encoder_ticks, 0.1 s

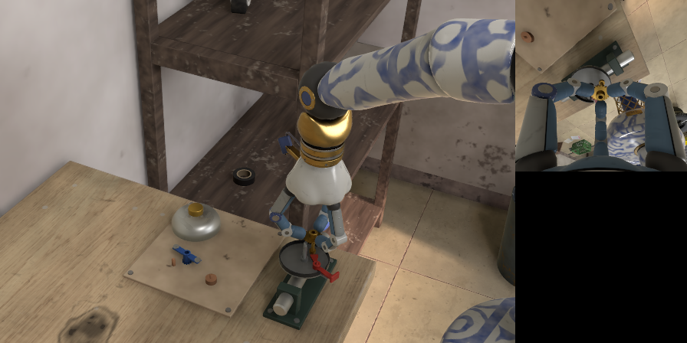R joints -65 28 -63 115 30 56 126, 444 95 94, 0 0 -100, -76 -65 1, 22, tips 0 -20 133, 16 9 133, -16 9 133. Torso joints 531. Camera 16 754 784, 51 -62 -59, -76 -65 3
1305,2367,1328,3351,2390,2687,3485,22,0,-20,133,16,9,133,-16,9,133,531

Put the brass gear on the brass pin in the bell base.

1311,2375,1336,3361,2402,2672,3475,7,0,-16,130,10,6,129,-11,6,129,531
